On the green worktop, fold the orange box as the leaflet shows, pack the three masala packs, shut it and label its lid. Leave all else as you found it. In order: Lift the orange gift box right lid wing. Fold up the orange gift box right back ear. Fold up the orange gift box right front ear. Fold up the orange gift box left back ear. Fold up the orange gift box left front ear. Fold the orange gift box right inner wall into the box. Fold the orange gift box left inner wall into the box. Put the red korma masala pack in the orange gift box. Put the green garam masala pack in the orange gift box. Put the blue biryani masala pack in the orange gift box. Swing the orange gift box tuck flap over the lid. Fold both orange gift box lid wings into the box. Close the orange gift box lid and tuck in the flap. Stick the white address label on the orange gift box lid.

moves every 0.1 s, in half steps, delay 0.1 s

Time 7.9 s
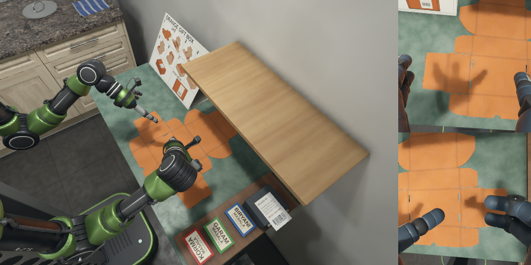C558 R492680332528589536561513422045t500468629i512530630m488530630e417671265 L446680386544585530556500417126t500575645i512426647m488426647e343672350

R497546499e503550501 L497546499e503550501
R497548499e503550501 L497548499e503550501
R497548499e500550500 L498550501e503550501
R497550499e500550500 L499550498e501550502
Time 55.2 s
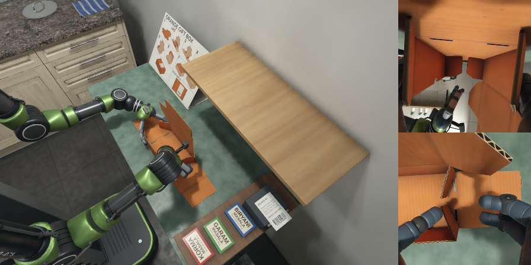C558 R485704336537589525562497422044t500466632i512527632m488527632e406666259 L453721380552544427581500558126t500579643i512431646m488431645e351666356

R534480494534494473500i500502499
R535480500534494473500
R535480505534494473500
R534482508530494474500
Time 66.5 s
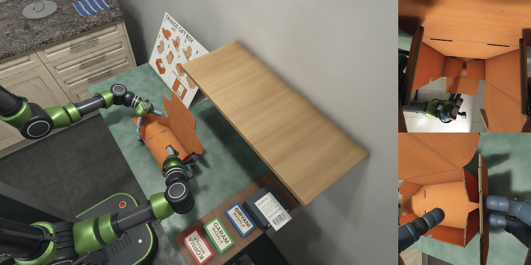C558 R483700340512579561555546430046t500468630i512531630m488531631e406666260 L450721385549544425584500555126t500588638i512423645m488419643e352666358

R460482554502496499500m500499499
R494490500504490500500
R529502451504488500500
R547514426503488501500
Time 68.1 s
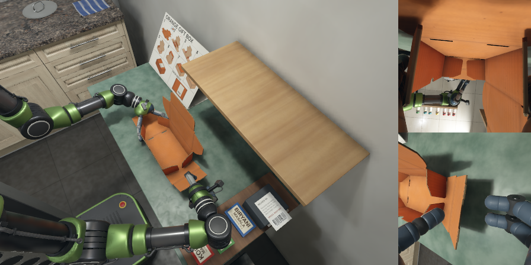C558 R502703317499576565566549443046t500468630i512531630m488531630e427664262 L450721385549544425584501555126t500586639i512425646m488421644e352666358

hold
hold
hold
R507524480 Lt500497502m500504502
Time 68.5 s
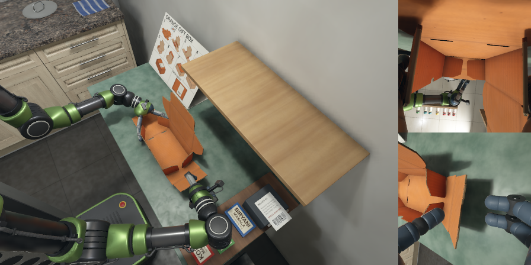C558 R502703317499577564566549443046t500468630i512531630m488531630e428664262 L450721385549544425584501555126t500587639i512425646m488421644e352666358

R515550463 Lt500496502i500502501m500505502
R515576463500502500500
R509584479 Lt500495502m500505502
R496560502 Li500502501
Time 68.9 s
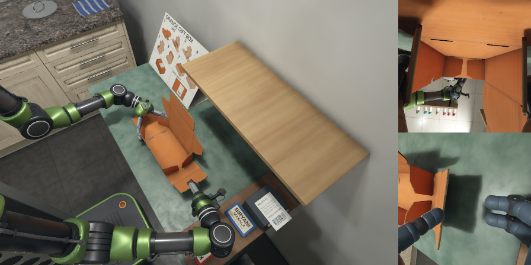C558 R504712312499576565566549443046t500468630i512531630m488531630e430663261 L450721385549544425584500555126t500585639i512425646m488422644e352666358

R484524520
R471486538497500499500
R461464551497502497500
R452456561496502495500t500499500
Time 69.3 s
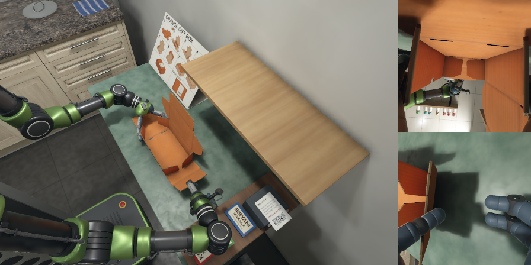C558 R502716316500577564566548442045t500469629i512531630m488531630e430664262 L450721385549544425584501555126t500585639i512425646m488422644e352666358

R448458567494504496500
R446466573491504493500
R448470576490506491500t500499500
R446476577488508488500t500499500
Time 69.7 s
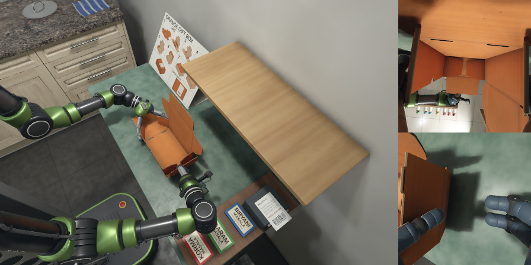C558 R493710328504580560566543439046t500468629i512531630m488531630e420665263 L450721385549544425584501555126t500585639i512425646m488422644e352666358

R446482579487510486500
R448496578489510483500
R454512576490512481500
R465526567489514474500
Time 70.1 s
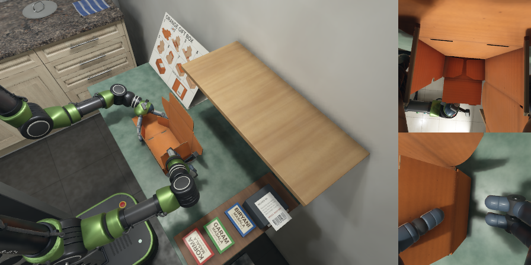C558 R484708342514584553566532432046t500468629i512531630m488531630e411666262 L450721385549544425584501555126t500585639i512425646m488423645e352666358

R478536555489516468500
R492542538490516465500
R501546523491516469500t500497502
R509548511493514473500
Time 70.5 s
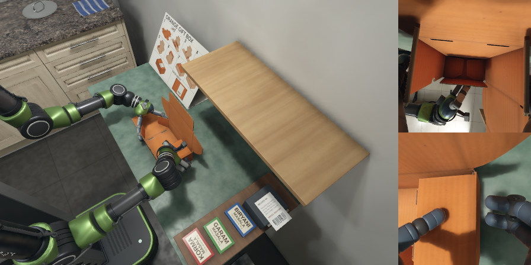C558 R482714351534583545563515424045t500469629i512531630m488531630e406666259 L449721385549544425583501555126t500585639i512426646m488423645e352666358

R510546504494512476500
R508534499497508484500t500499501
hold
hold
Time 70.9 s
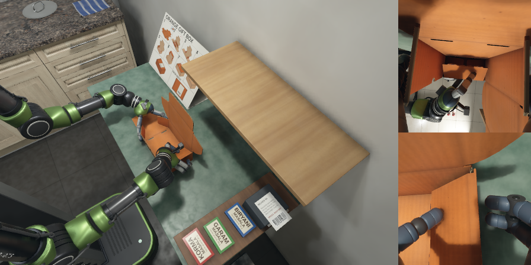C558 R483721352546579540560505420047t500466630i512531630m488531630e405666257 L450721385549544425583501555126t500585639i512426646m488423645e352666358

Rt500501500
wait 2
Rt500502499
hold
Rt500502499
Rt500502499
hold
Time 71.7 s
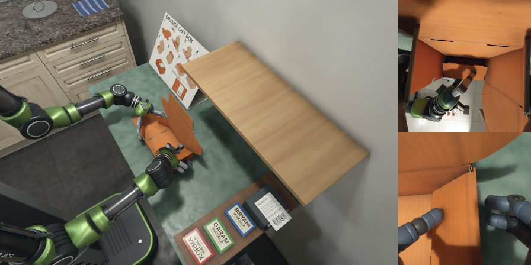C558 R483722352547579539559505419047t500467630i512531630m488531630e404666257 L450721385549544425584501555126t500584639i512426646m488423645e352666358

L499498498
Rt500502500
hold
R500504500497502497500t500500501i500495500m500495500
R500514500494506496500t500499500
R500522500492508492500i500495500
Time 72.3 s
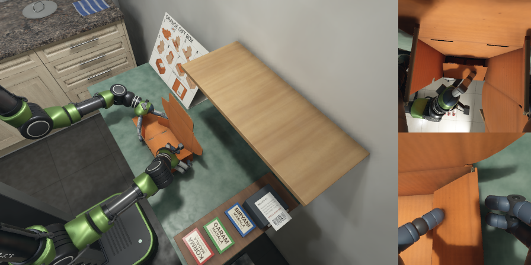C558 R484722352548579539559504419045t500468629i512530630m488531630e404666257 L450721385549544425584500555126t500584639i512426646m488423645e352666358

R501528497492510490500i500495500m500495500
R503524497493508490500i500495500m500495500
R504516494497504493500i500495500
R505508491500500496500i500495500m500495500
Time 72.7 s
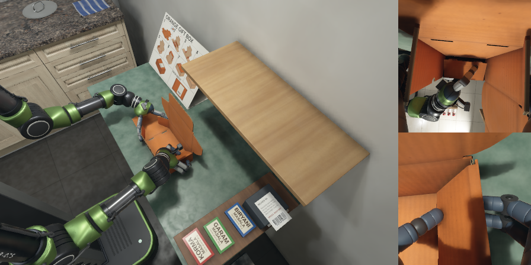C558 R484726352554578533555498416040t500467629i512524630m488524630e405666257 L450721385549544425584500555126t500584639i512426647m488423645e352666358

R504502490503498497500i500495500m500496500
R504500490504498500500i500495500m500496500
R503498492505496502500i500495500m500496500
R503498492507492506500i500501500m500496500 Li500503501
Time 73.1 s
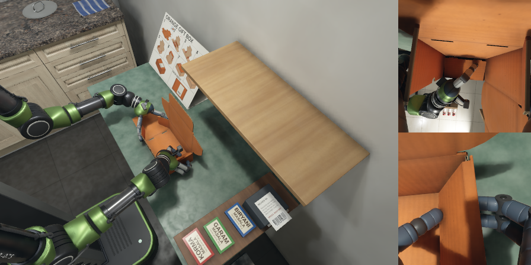C558 R485727350555577534555497416035t500466629i512518630m488519630e404666257 L450721385549544425584500555126t500584640i512426647m488424645e352666358

R502496495509490505500m500496500 Lt500498502
R502494495511490506500i500502500m500495500 Li500502501
R500492496511490506500t500507498i500495499m500497499 Li500501500m500503501
R501490497511490506500t500513495i500491496m500494496 Lt500496502i500502501m500504502
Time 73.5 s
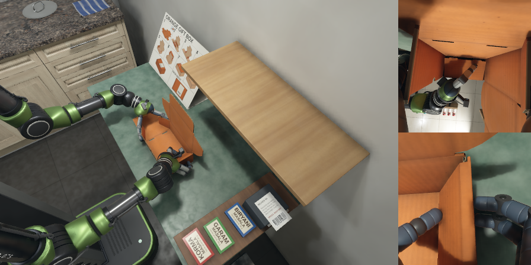C558 R486726349550577540559503419035t500466630i512519630m488516631e404666257 L450721385549544425584500555126t500583640i512427647m488424645e352666358

R501490497509490507500t500518493i500488495m500491494 Lt500495503i500504501m500506503
R499492498507492506500t500513495m500491495 Lm500505502
R497492499506494504500t500509497i500489496m500488495 Lt500496502
Ri500489496m500488495 Lm500504502
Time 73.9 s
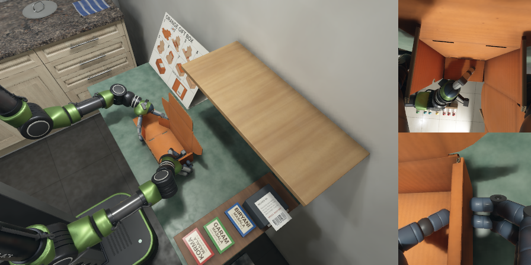C558 R486725349545576547563510423020t500477626i512513628m488514629e405666258 L450721385549544425583500555126t500583641i512428647m488425646e352666358

R496494502t500508497i500489496 L500500496t500497501i500502500m500503501
Lt500498501m500502501
Rt500509496 Lt500497502i500503501m500504502
Lt500496502i500504502m500505502
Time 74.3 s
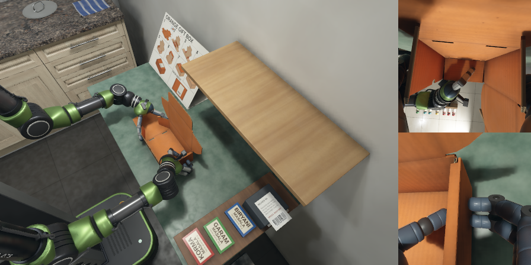C558 R486725349544575549564512424019t500476627i512512629m488512630e405666258 L449721385550544425583500555126t500583641i512428647m488425646e352666358

Li500505502
Lt500497501i500504501m500504501
Li500503501m500503501
Lt500497502i500504501m500504502
Lt500496502
Li500505502m500505502
hold
Lt500497502
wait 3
R496498502500500500500 Lt500497501i500503501m500502501
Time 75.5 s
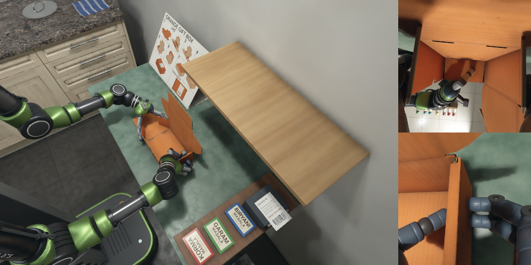C558 R486725349544575549564512424019t500476627i512512629m488512630e405666258 L449721385549544425583500555126t500584641i512428647m488425646e352666358

R496504502492506497500t500505499i500492496m500492495 Li500502501
R496510502485514491500t500502501i500494498m500494497 Lt500498501m500501501
R496514502481520486500t500500501i500496498m500496497 Lt500497502i500503501m500503502
R496514502481520486500t500499501i500497498m500497498 Lt500496502i500504501m500505502
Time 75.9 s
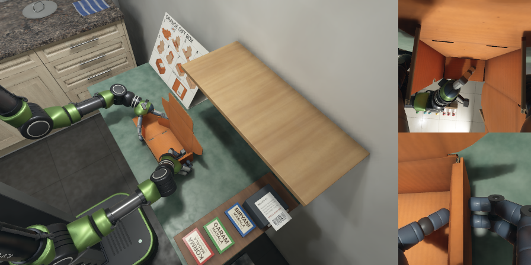C558 R486726349548577542560506421019t500476628i512512630m488512630e404666258 L450721385549544425583500555126t500584640i512428647m488424646e352666358

R496516502485516489500t500498501
R496520500488512492500i500498499m500498499 Lt500497502i500503501m500503501
R496528500
R496530500m500499500
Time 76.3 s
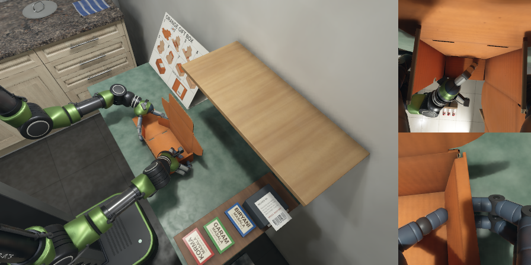C558 R486728349557576531553495415022t500473629i512512629m488512629e404666257 L449721385549544425583500555126t500584640i512429647m488426646e352666358

R496526500i500498499 Lt500497501i500502500m500501500
R497520497i500499501m500499501 Li500501500
R497504497502498499500i500498500 Lm500500499
R498488496506494500500t500501500 Lm500501500
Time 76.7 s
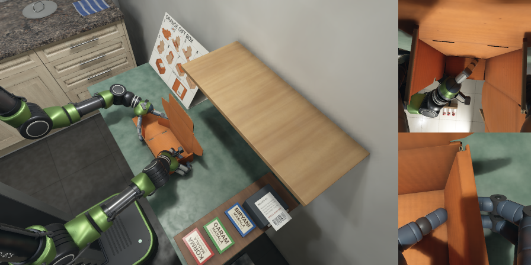C558 R486730349557577529552494415024t500472629i512514630m488514630e405666258 L449721385550544425583500555126t500584640i512429647m488425646e352666359

R498486496
Li500503501
R497492499 Lm500502501
hold
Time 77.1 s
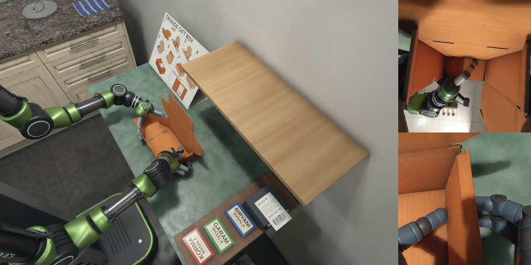C558 R486728349556577532554496416025t500472629i512514631m488514631e404666257 L450721385549544425583500555126t500583640i512428647m488425645e352666358

hold
R499492498503496503500 Li500502501
R499488498507494506500t500501500 Lt500499500i500501500m500501500
R499488498506494504500 Lt500501500i500499500m500499500
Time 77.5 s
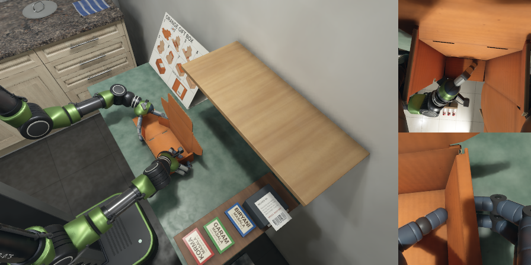C558 R486727349555577533555497416025t500472629i512514631m488514631e404666257 L450721385549544425583500555126t500583640i512428647m488425646e352666358

Lt500502498i500498500m500498499
R497496499502498499500 Lt500503498i500497500m500497499
hold
hold
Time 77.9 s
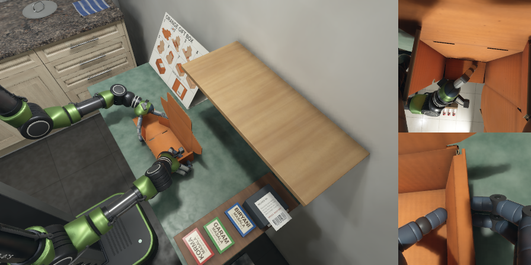C558 R486726349553577536557500418025t500472630i512514631m488514631e404666257 L450721385549544425584500555126t500586639i512425646m488422645e352666358

hold
R499498498t500502499m500497498
Rt500505497i500495498m500495497
R499494498t500509496i500493497m500492496
R497492499t500510496i500492496m500492496
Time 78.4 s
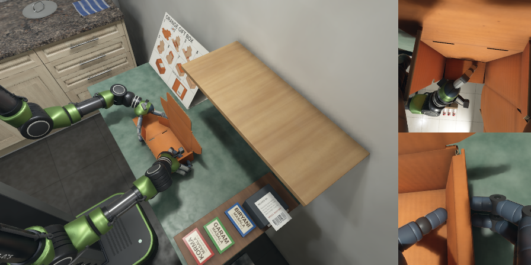C558 R486726349553577536557500418024t500472629i512513631m488513631e404666257 L450721385549544425584500555126t500587638i512425646m488421644e352666358

Rt500510496i500492496m500492496
R497496499m500492496
Ri500492496
Rm500491496
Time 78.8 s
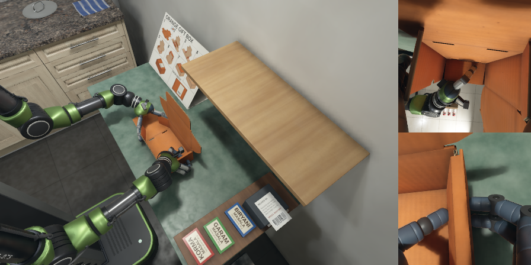C558 R486725349553577536557500418020t500475628i512512630m488512630e404666257 L450721385549544425584500555126t500587638i512425646m488421644e352666358

hold
hold
hold
Lm500501501
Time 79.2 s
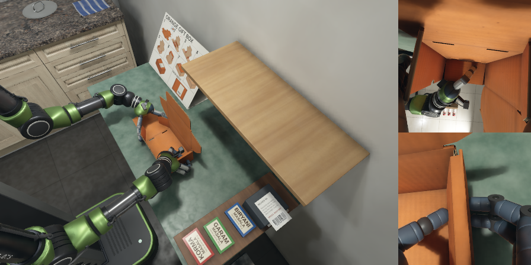C558 R486725349553577536557500418020t500475628i512512630m488512630e404666257 L450721385549544425584500555126t500587638i512425646m488421644e352666358

Lm500502501
hold
hold
R497508499497504497500t500506498i500494497m500494496
R497516499494506496500t500504499i500496498m500495497
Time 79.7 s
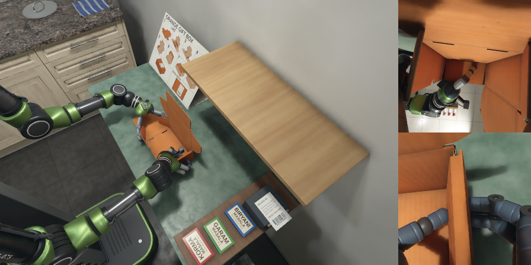C558 R486725349553577536557500418020t500475628i512511630m488512630e404666257 L450721385549544425584500555126t500587638i512425646m488421644e352666358

R498520501493508494500t500502500m500496498
R498520501493508494500t500501500i500497498m500497498
R498522501i500497498
R497526499t500500501 Lm500500499
